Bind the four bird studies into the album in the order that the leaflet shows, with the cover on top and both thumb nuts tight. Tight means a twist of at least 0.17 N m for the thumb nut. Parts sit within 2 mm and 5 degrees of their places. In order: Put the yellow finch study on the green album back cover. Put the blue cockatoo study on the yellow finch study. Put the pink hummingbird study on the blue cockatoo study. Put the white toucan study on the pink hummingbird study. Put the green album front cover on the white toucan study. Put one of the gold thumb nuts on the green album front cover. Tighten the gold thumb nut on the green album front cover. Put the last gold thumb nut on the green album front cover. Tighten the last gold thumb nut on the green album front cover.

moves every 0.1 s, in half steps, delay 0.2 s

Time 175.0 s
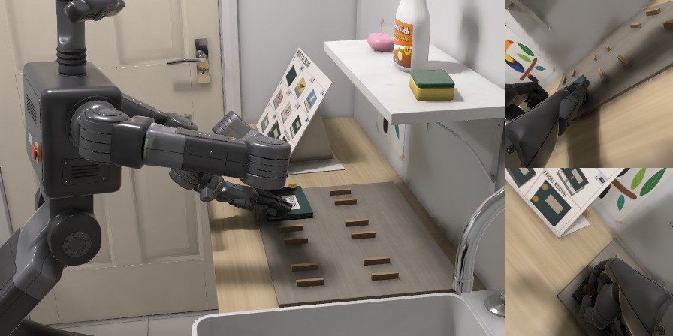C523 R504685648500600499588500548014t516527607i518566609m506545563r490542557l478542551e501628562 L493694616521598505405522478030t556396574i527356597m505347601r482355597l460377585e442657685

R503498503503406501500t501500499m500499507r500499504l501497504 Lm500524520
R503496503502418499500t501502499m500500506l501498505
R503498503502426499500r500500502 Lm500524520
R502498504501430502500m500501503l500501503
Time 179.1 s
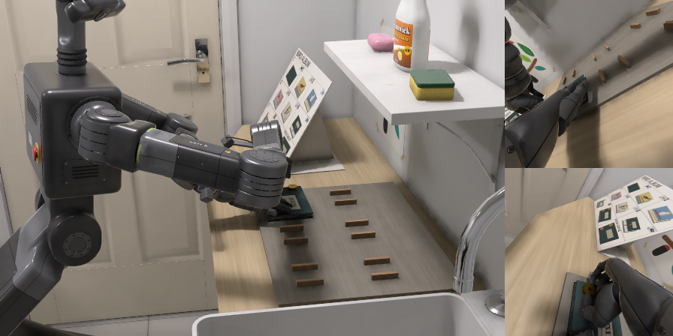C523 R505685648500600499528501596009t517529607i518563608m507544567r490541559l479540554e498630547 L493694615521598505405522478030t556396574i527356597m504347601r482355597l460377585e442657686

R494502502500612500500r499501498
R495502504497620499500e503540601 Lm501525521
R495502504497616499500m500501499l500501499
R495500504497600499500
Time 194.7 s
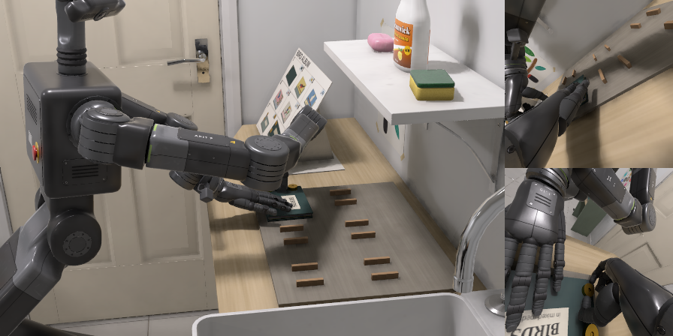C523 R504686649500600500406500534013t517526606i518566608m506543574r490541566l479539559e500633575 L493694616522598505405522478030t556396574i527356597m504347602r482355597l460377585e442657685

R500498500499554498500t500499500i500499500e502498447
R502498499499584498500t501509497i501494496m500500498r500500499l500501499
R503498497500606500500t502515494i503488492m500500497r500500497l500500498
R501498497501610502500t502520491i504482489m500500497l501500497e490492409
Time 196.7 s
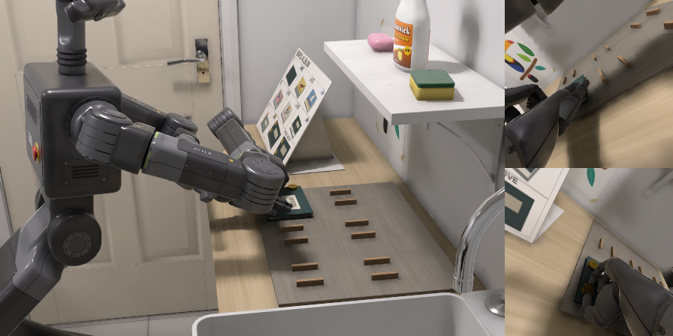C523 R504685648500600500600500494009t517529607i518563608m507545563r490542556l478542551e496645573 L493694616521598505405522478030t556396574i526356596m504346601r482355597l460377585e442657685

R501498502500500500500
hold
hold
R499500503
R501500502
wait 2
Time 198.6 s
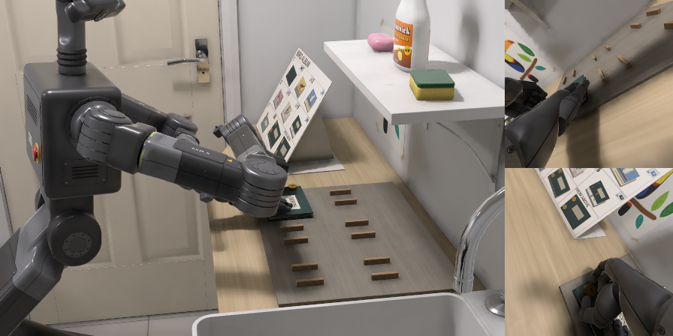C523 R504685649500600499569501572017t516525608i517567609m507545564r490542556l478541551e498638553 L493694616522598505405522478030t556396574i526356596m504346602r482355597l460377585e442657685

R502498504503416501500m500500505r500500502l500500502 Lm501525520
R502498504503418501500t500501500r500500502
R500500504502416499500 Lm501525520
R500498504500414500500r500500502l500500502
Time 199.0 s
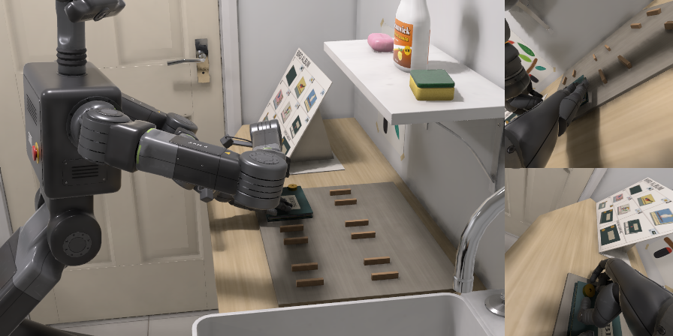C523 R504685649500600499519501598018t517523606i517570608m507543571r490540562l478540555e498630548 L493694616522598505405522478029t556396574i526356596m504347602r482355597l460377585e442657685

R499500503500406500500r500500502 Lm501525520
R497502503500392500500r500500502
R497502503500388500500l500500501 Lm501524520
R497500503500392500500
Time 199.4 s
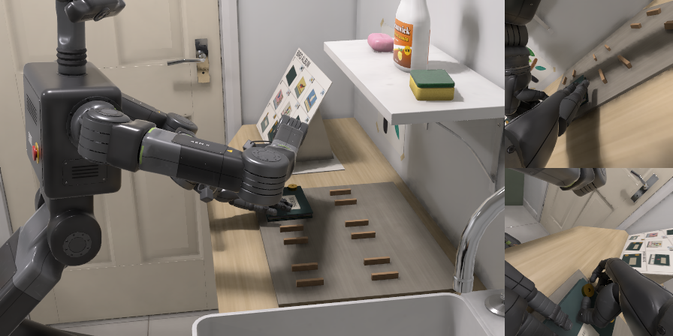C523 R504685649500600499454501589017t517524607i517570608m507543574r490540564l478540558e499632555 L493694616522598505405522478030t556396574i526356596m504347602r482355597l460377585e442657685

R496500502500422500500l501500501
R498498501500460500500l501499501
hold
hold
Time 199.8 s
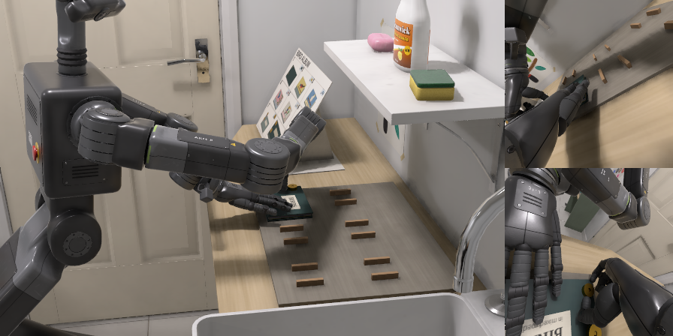C523 R504686650500600501408499538017t517524607i517570608m507543574r490540566l478540559e500634573 L493694616521598505405522478030t556396574i526356596m505347602r482355597l460377585e442657685

hold
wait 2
R500500500
Lm500525521
hold
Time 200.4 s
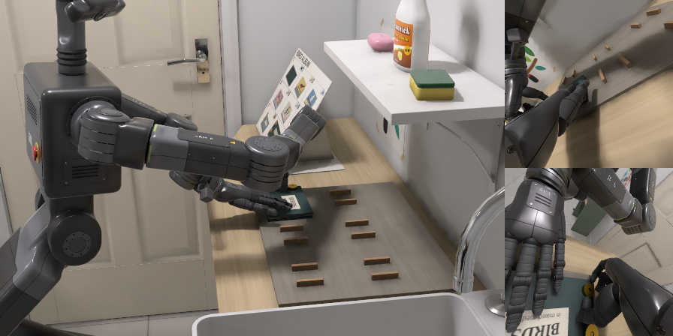C523 R504686649500600500406500534017t517524607i517570608m507543574r490540566l479539559e500634574 L493694616521598505405522478030t556396574i526356596m504346602r482355597l460377585e442657685

hold
Rt500503500i500497500
Rt500505500i500495500
R499500503500502500500
R501500502500508500500t500502500i500495500
R500500500500534500500t500497499i501495500
R500500500498564501500i500498500e500500437
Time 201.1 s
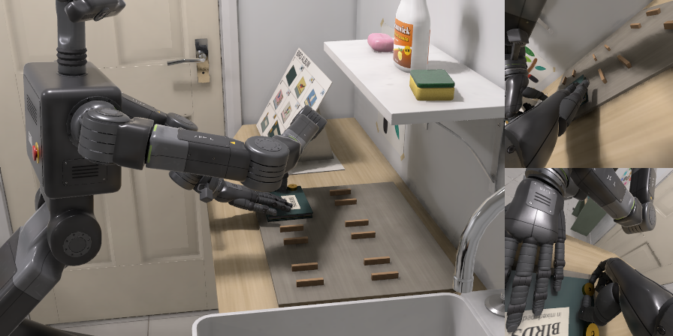C523 R504686649500600500406500535012t517527607i517565608m507543574r490540566l479539559e500634574 L493694616522598505405522478030t556396574i526356596m504346602r482355597l460377585e442657685

R501500497500594500500t501507497i501493497m500500499r500500499l500500499
R502498499500610500500t502517494i503487492m500500497r500500497l500500498 Lm501525520
R501496497502608499500t502523491i504481488l501500497
R500496500503596501500m500500497r500500497e492480434
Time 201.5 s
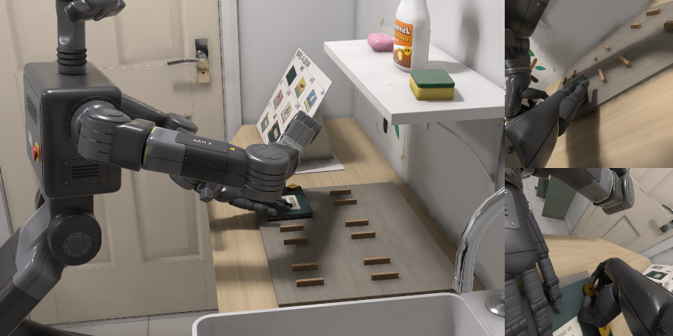C523 R504686649500600499434501575010t517528605i518562607m507543574r490540565l479539559e500634564 L493694616522598505405522478030t556396574i526356596m504346602r482355597l460377585e442657685

R498496501503590501500t503521490i503479487m500500497r500500497l501501497 Lm501525520
R498496501502586499500m500500497e493496466
R498498501502584499500m500500497r500500497l500500498
R498498501501586502500t504521489i504478486m500500497r500500497l500500498
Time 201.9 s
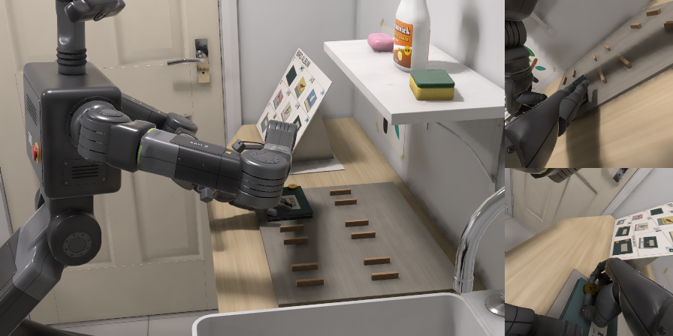C523 R505686649500600499495501600007t516530606i519562608m507543569r491540561l479539555e498631550 L493694615522598505405522478030t556396574i526356596m504347602r482355597l460377585e442657685

R496498502500592500500
R496498502500598500500m500500497r499501498l500501498
R496500502500606500500
R496500502499618498500e504538583
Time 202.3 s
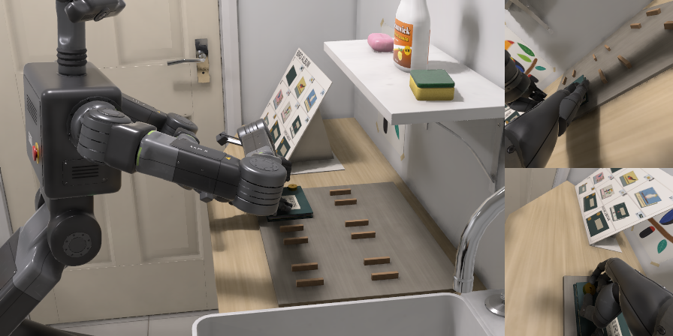C523 R505686648500600499553501585007t516531606i518562608m507543566r491540558l479540553e497634548 L493694616522598505405522478030t556396574i526356596m504347602r482355597l460377585e442657686

R496500502499620498500m500501498r500501499l500501499
R497498503499616498500
R497498503497588499500
R499498503497548499500i504479486m500501499r500501499l500501499
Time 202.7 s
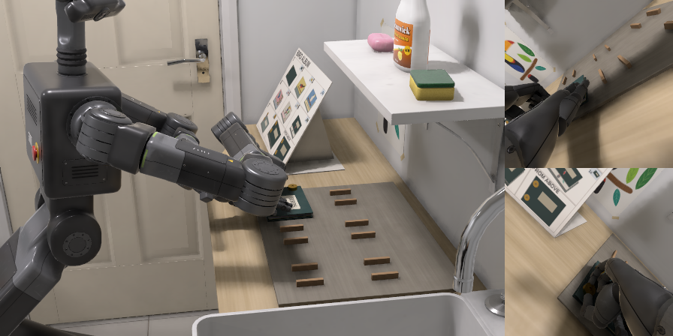C523 R504686648499600501597501522007t516531606i518562608m507544564r490541557l479541552e498642562 L493694616522598505405522478030t556396574i526356596m504347602r482355597l460377585e442657685

hold
hold
R499498503 Lm501524519
Rt504516492i503483490r500501500
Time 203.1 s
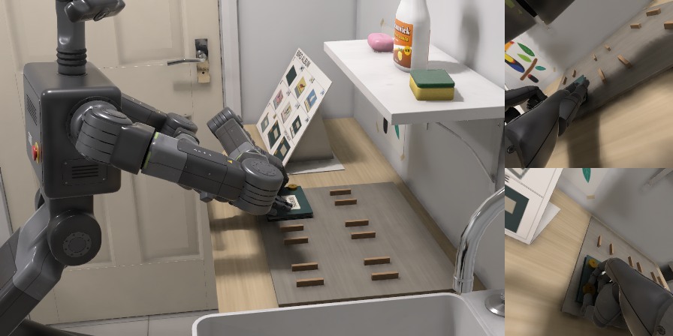C523 R504686648500600501600500492008t516531606i518562608m507545562r490542556l478542551e496646573 L493694616522598505405522478030t556396574i526356596m504347602r482355597l460377585e442657685

R499498503497496499500t501506498i501494497
R499498503497488499500t500499500i501500500r500499500e506488493
R501498502497456499500t500498500i501501500r500499500
R501496502498422501500t500497500i500501500
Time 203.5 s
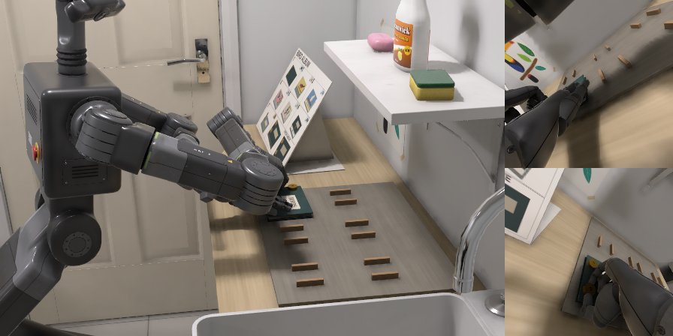C523 R504686648500600501600500493008t516531606i518563609m507545562r490543556l478542551e496646573 L493694616521598505405522478030t556396574i526356596m504347602r482355597l460377585e442657685

R501496502498396501500t500497500i500502499e508464404 Lm501524520
R501496502500384500500t499494501i499506499m500499502r500500501l500499501
R500498500500384500500t500494501i499506499m500499506r500498503
R503498501503390501500t501496500i499504500m500500507r500499506l501498505e499454434
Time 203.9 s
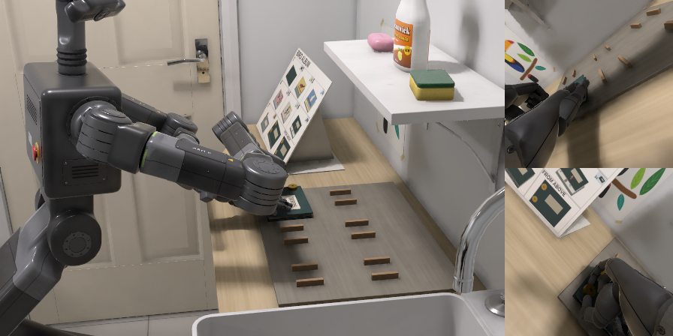C523 R504686649500600499588500547013t516527607i518566608m507545562r490542556l478542551e498641562 L493694616521598505405522478030t556396574i526356596m505347602r482355597l460377585e442657685

R503498501503400501500t501500499m500500506r500499504l500499504
R503496503503408501500t501502499i500499500m500500506r500500503l501499506
R502498504503414501500r500500502
R502498504500416500500m500499503l501499503
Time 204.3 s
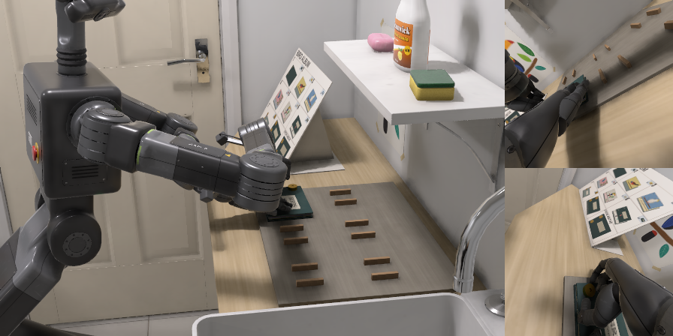C523 R504685649500600499534501594020t516523607i517571608m507544570r490540561l478540555e498632548 L493694616521598505405522478030t556396574i526356596m504346601r482355597l460377585e442657685

R501500502500416500500r500500502l500500502
R500498504501416502500m500500501r500500502
R499500503501406502500l500500501
R497502503500392500500r500500502
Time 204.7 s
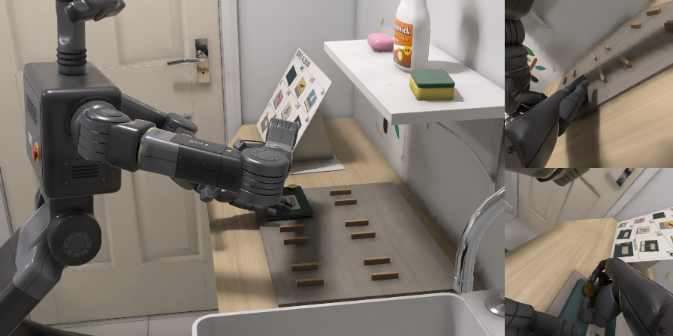C523 R505685649500600499476501597017t517524606i517570608m507543574r490540564l479539559e499630550 L493694616521598505405522478030t556396574i526356596m504346602r482355597l460377585e442657685

R497502503500388500500
R497502503500392500500 Lm501525521
R497500503500422500500
R498500501500462500500
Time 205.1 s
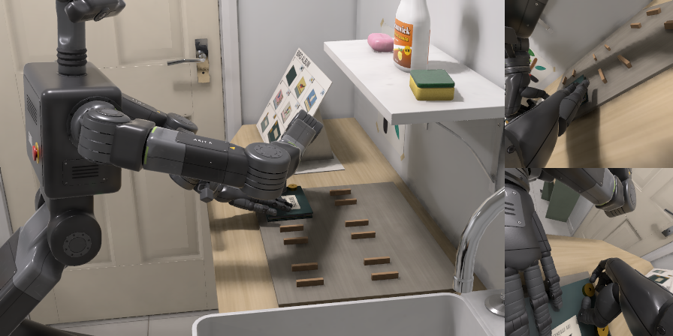C523 R504686649500600500418500557018t517524606i517570608m507544574r490540566l479539560e500634565 L493694616521598505405522478030t556396574i526356596m504346601r482355597l460377585e442657685

hold
hold
hold
Rt501503500i500496500
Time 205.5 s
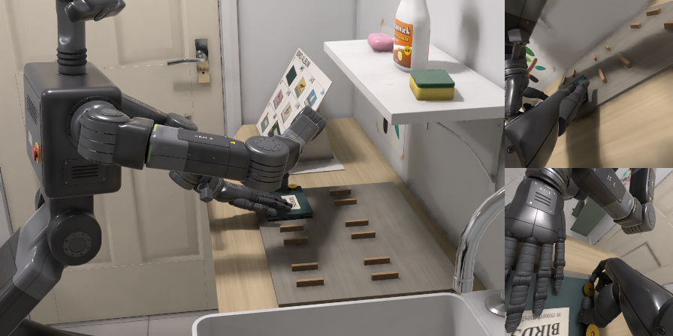C523 R504686649499600501406499534018t517524606i517570608m507544574r490540566l479539560e500634574 L493694616522598505405522478030t556396574i526356596m505346602r482355597l460377585e442657685

Rt501505500i500495500
Ri500495500
R498498501500506500500t500501500i501495500
R500498500500534500500t500498500i501495500e501498467
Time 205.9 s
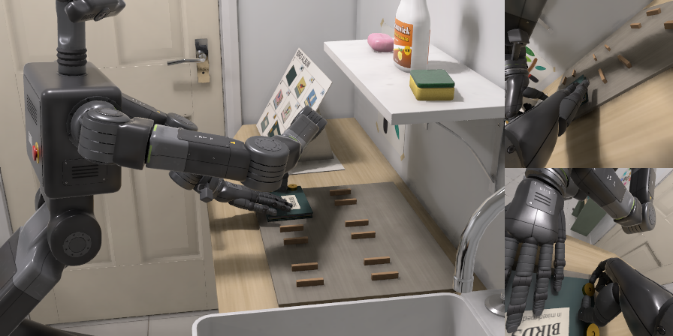C523 R504686649500600500406500534014t517526606i517567608m507544574r490540566l479539560e500634574 L493694616521598505405522478030t556396574i526356596m504346602r482355597l460377585e442657685

R500500500499566498500t500502498i501496498
R502500499499594498500t501512495i502490494m500500498r500500498l500500498
R504500498500610500500t502520491i503483489m500500497r500500497e493494404
R501496497503606501500t503521490i504481488m500500497l501500497
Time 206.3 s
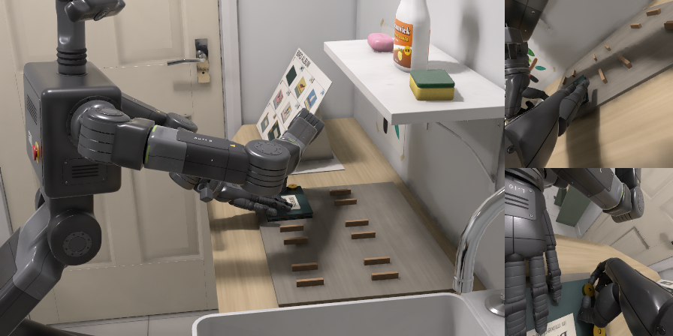C523 R504686649501600499421501561011t517527606i518562608m507544574r490540566l479539560e500634568 L493694616522598505405522478030t556396574i526356596m505347602r482355597l460377585e442657685

R499496498503594501500t503522489i504479487m500500497r500500497
R497498499501586502500t503522489i503478487m500500497r500500497l501501497
R498498501500584500500i505478486m500500497e493498468 Lm501526520
R498500501500584500500m500500497r499500497l500500498
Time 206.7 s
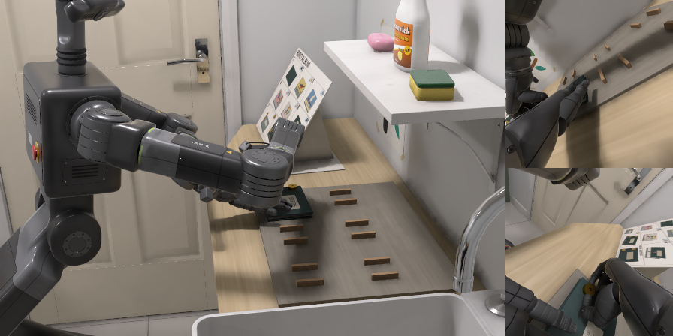C523 R505686649500600500479500598009t517529607i518563608m507544570r491540562l479539557e499632552 L493694616522598505405522478030t556396574i526356596m504346602r482355597l460377585e442657685

R497500499500586500500m500500497r499500497l500500498 Lm501525520
R497500499500592500500
R496500500500598500500m500500497r500501498l500501498
R496500500499606498500
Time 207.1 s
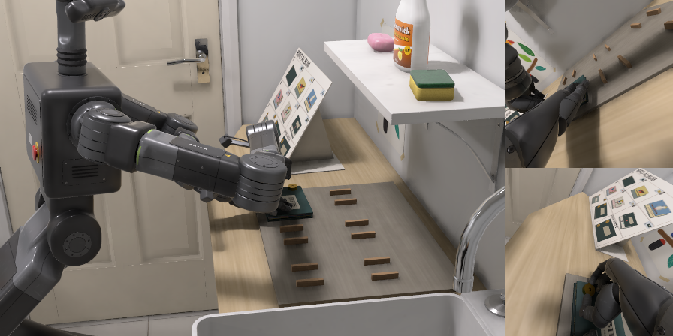C523 R505686648499600500536501593009t517529607i518563609m507544566r490540559l479540554e497632548 L493694616522598505405522478030t556396574i526356596m504347602r482355597l460377585e442657685

R496500502499616498500e504538583
R496500502499620498500t503522487m500501498r500501499l500501499
R496500502500618500500
R494500502498594501500e492530590
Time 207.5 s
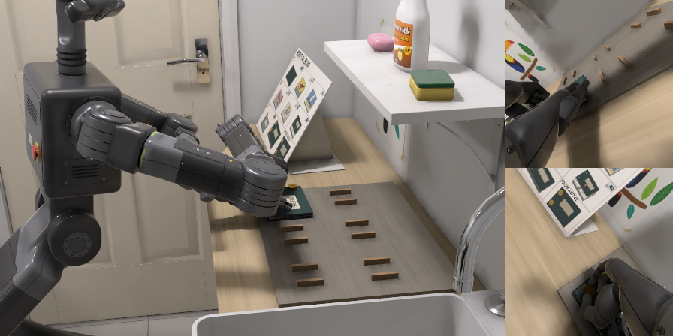C523 R505686648500600500585500553009t517529607i518563608m507544564r490541557l479541552e498639557 L493694616522598505405522478030t556396574i526356596m504347602r482355597l460377585e442657685

R497500503497552499500r500501499
R497500503
hold
Lm501524520
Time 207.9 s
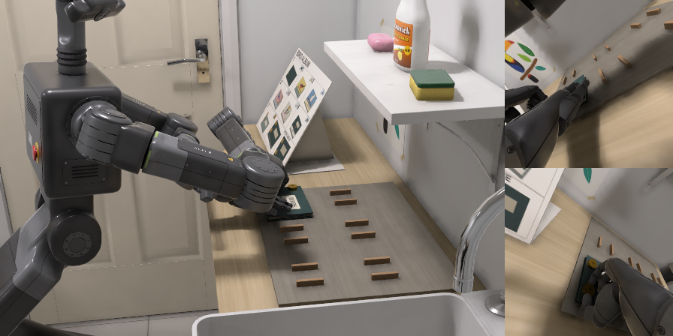C523 R504686648500600500600500492009t517530607i518563609m507545563r490542556l478542551e497645573 L493694616522598505405522478030t556396574i526356596m504347602r482355597l460377585e442657685

Rt502518490i504481488r500501500
R499500503500498500500t501507497i502492497
R499500503500490500500t500499500i499500500r500499500
R500498504500460500500i500501500r500499500
R500498504498424501500t499497500i499502500
